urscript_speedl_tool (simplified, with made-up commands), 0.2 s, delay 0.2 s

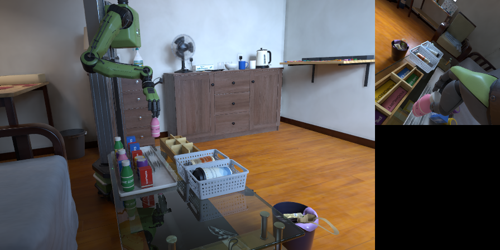R -180 249 1271, -7 100 4, 37 6 -93, 23, tips 15 26 124, 24 63 126, 6 64 126, -10 42 56. Base. Camera 903, -1 24 97, 100 4 0

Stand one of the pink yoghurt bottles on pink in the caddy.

speedl(in_tool([0.107, 0.053, 0.011, -0.11, -0.03, -0.69]), a=5)
rq_move(234)
set_thumb([0.000, 0.000, 0.000])
set_index([0.000, 0.000, 0.000])
set_middle([0.000, 0.000, 0.000])
set_ring([0.000, 0.000, 0.000])
set_base([0.000, 0.000, 0.00])
